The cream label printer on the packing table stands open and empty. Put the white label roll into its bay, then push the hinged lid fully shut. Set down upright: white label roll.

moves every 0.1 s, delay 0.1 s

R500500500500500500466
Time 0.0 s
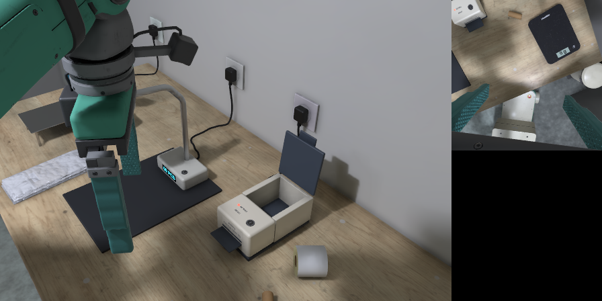C536 R468594346500600500509500400128e425551264

R504504503
R511511507
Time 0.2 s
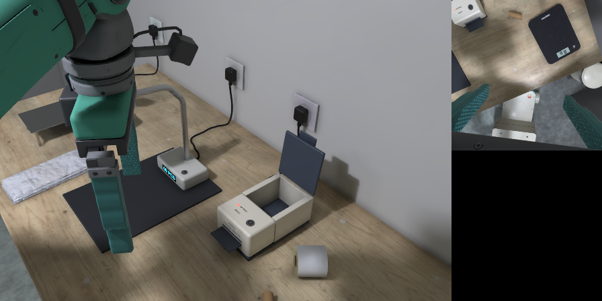C536 R468594346500600500509500400128e425551264

R521520514500501500500
R530528520
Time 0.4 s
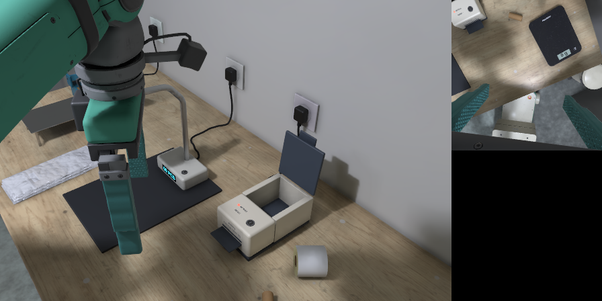C536 R472598349500600500509500400119e430553267

R535533523500501500500
R536535524500501499500
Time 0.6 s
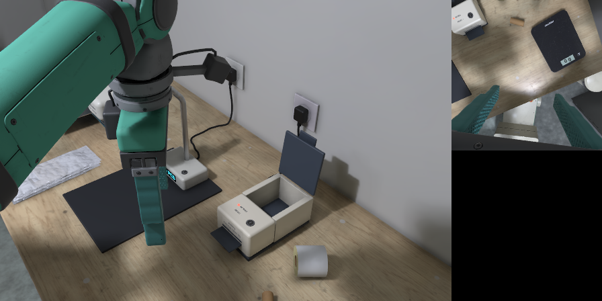C536 R480605354499600500508500400094e436556271

R537535525500502499500
R537535525e527515523
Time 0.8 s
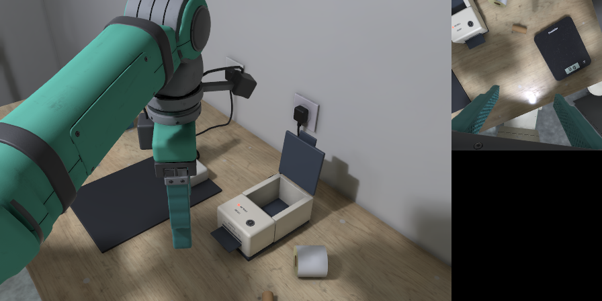C536 R485611358499600499507499400094e440558273

R537535524501501499500
R537535524501501499500
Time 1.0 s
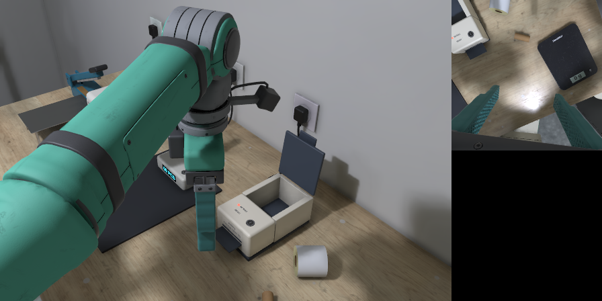C536 R493618363499600499506499400094e446562279

R538536524500502499500
R538535525
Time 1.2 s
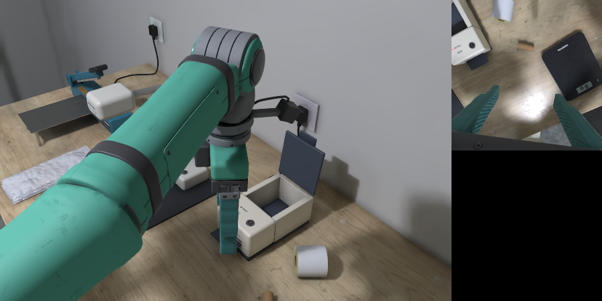C536 R503628370499600500505500400094e454568287

R538535525500501499500
R537536525501501499500
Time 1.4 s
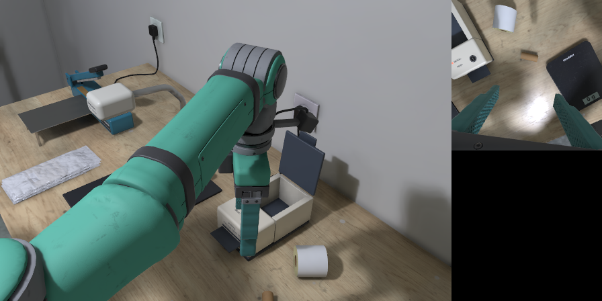C536 R511635375499600499504500400094e459573294

R537536525501502499500
R537535524
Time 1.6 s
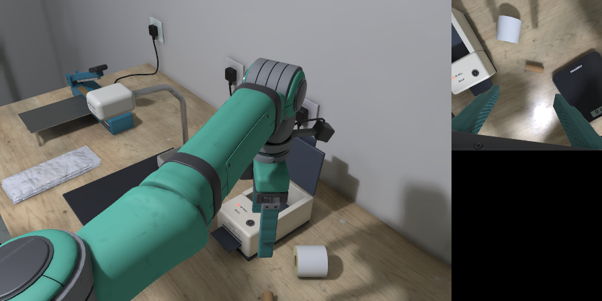C536 R519643380499600500503500400094e464578301

R538535525500501498500
R538535524500501498500
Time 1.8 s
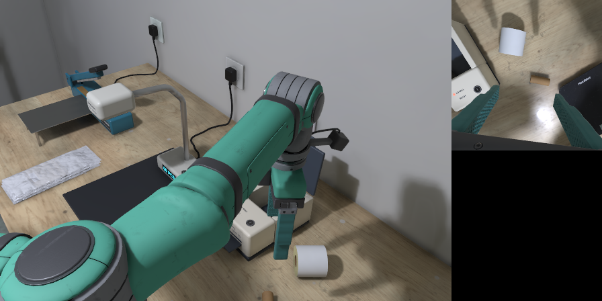C536 R525649384499600500502500400094e466580305

R537535524500502499500
R536534523
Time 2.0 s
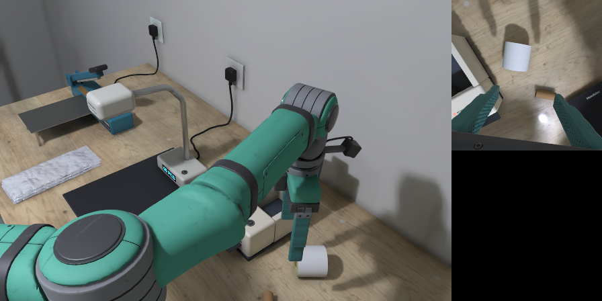C536 R534658390499600500501500400094e471587318

R531529520
R523521515
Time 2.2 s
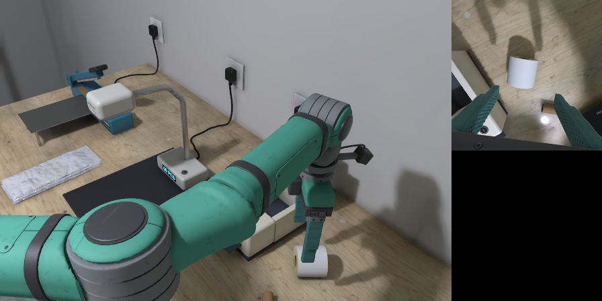C536 R541665395499600500500500400094e473592327

R514512509
R506504503500501499500
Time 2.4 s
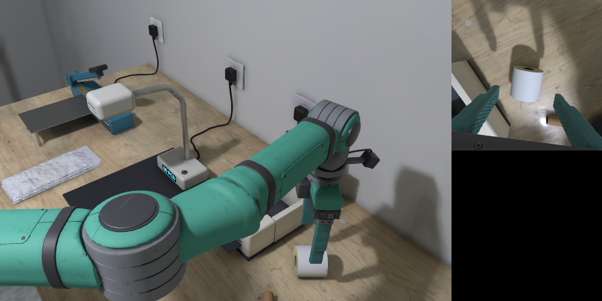C536 R544667397499600500500500400094e473593330

R502500500500501499500
hold
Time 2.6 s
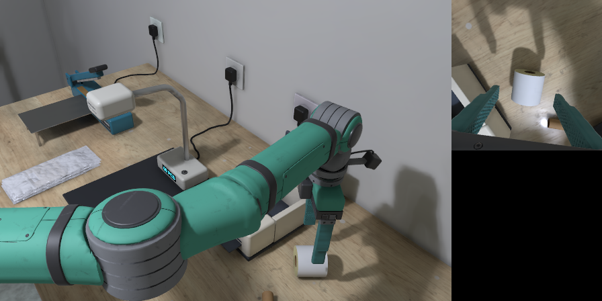C536 R544668397499600500499500400094e473594332

R500500500
R500506499
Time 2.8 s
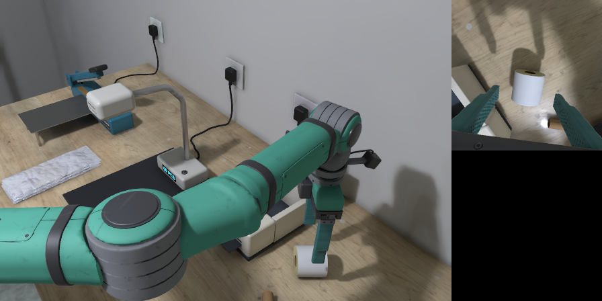C536 R545668397500600500499500400094e473594332

R500515499
R500525499
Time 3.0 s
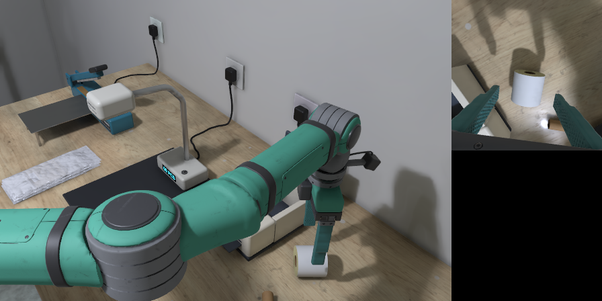C536 R545671397500600500499500400094e473596332

R500532499
R500531499
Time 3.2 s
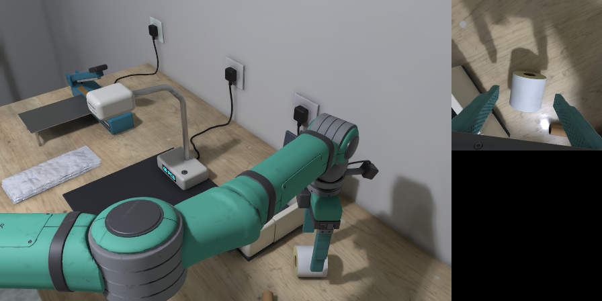C536 R545678397500600500499500400094e474599332

R500524500
R501514500
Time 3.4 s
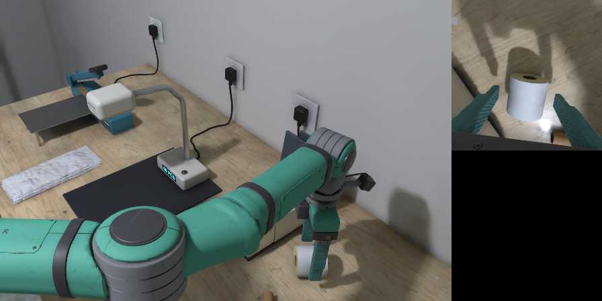C536 R544682397500600500499500400094e474601332

R500506500
hold
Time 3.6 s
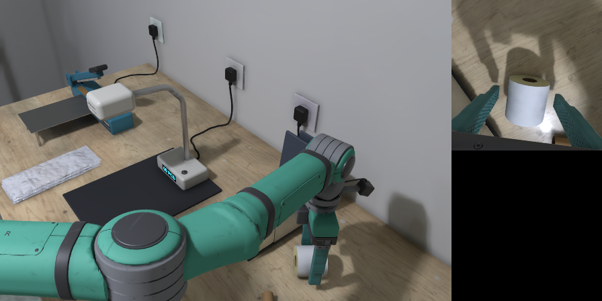C536 R545685397500600500499500400094e474603332

R500500500501500499460
R500500500501500500460
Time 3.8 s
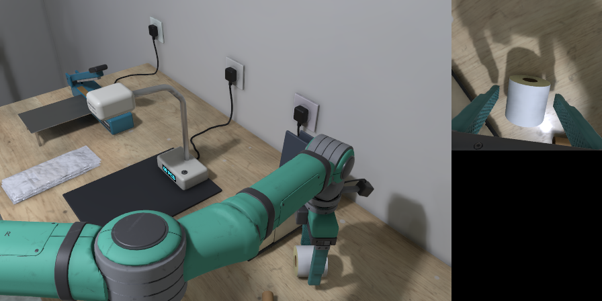C536 R545685397500600500500500400082e474603331

R500500500500500500460
R500500501500500500490
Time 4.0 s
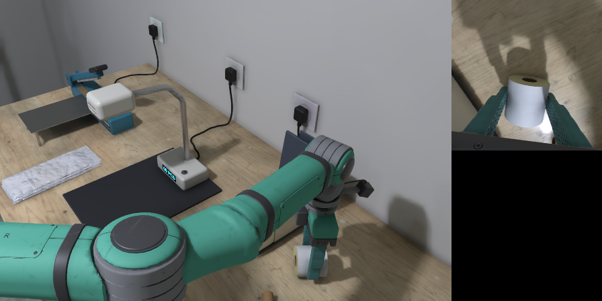C536 R545685397500600500499500400064e474603331

R500500500500500500490
R500500499500500500490
hold
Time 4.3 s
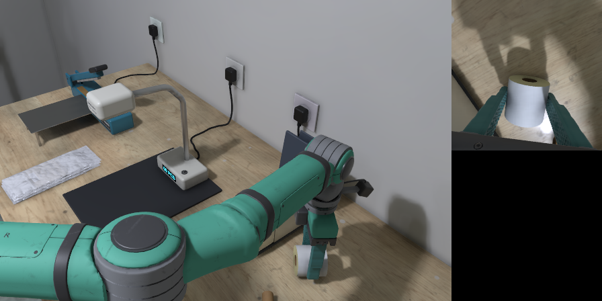C536 R545685397500600500499500400064e474603331

hold
hold
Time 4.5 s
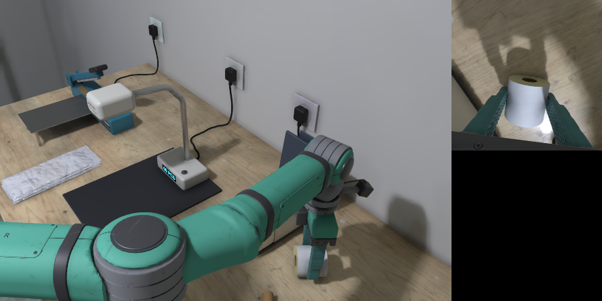C536 R545685397501600500499500400064e474603331

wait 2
R500490500
R500479501500502500500
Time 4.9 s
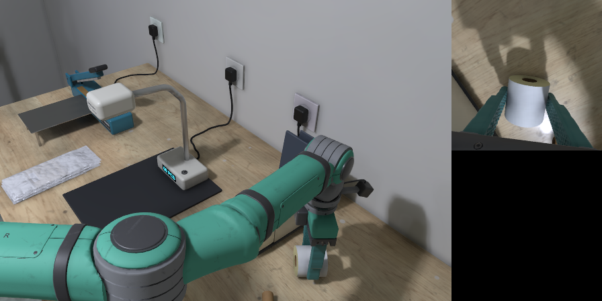C536 R545685397501600500499500400064e473603331

R499465503500505500500
R497457506500507500500
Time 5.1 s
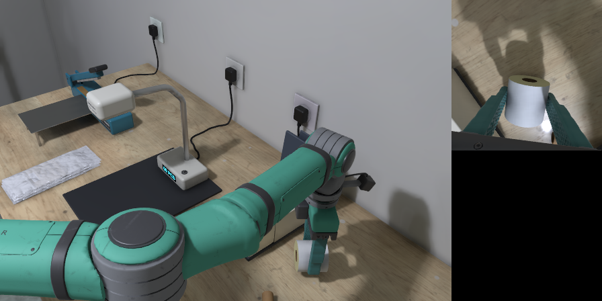C536 R545679397501600500497500400064e474601331

R495455513500511500500
R492461519500515501500
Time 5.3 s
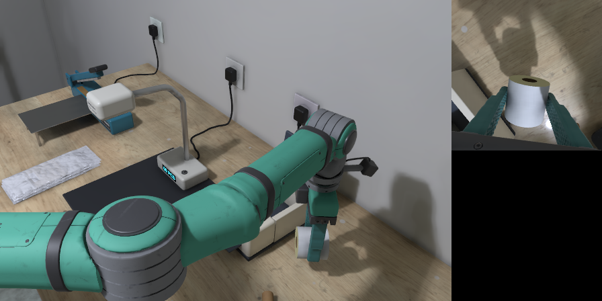C536 R543667399501600500488501401064e473593332

R491471524500518501500
R490479525500518500500
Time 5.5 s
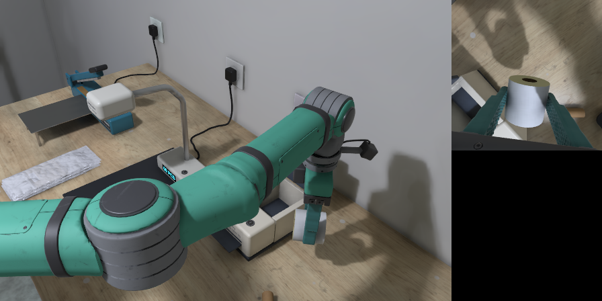C536 R541660404500600500475500403064e473590335

R489487526500518500500
R489492527500517500500
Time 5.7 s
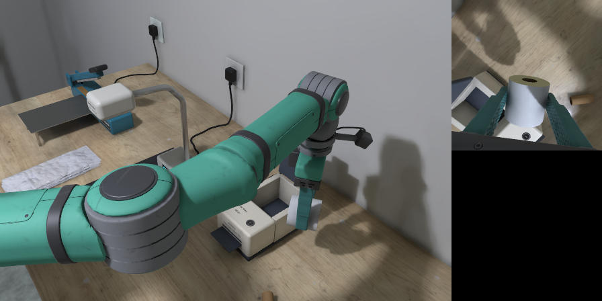C536 R539657410500600500463500407064e473588339

R489496527500517500500
R489498528500518500500
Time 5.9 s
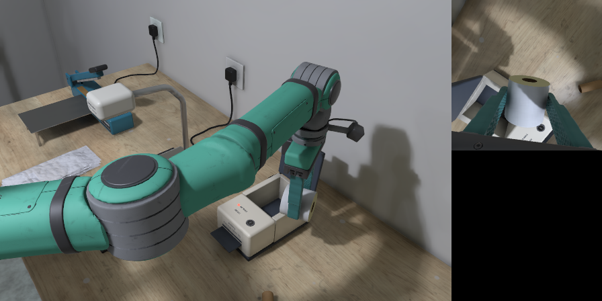C536 R537657416500600500451500413064e473587343

R489501528501518500500
R488503529501517500500
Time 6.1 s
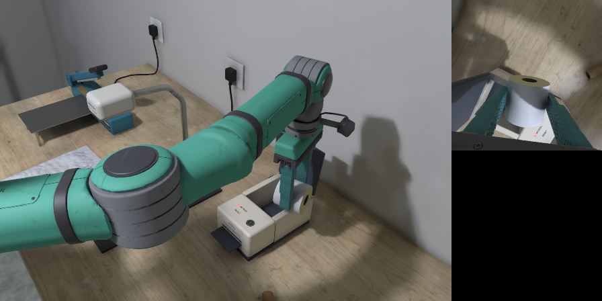C536 R535657420500600500442500418064e473587345

R489505528500517500500
R489506527500516500500
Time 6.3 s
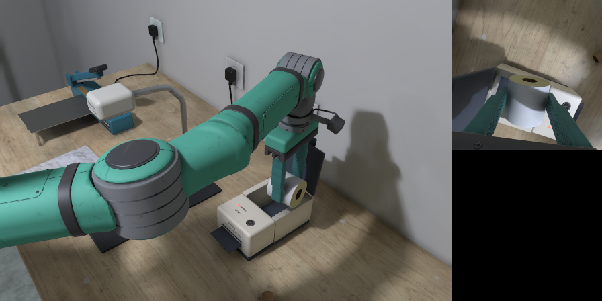C536 R532658428500600500430500429064e473587351

R491506521500512500500
R494505514501508500500
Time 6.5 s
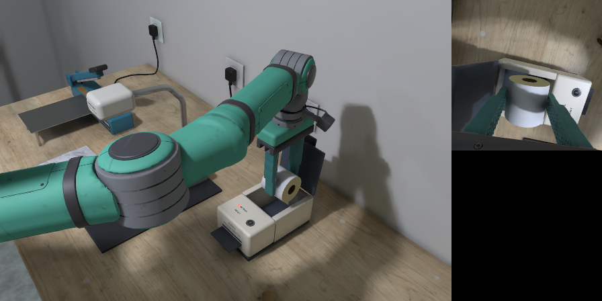C536 R530659432500600500424500435064e472588353

R497503507501504500500
hold
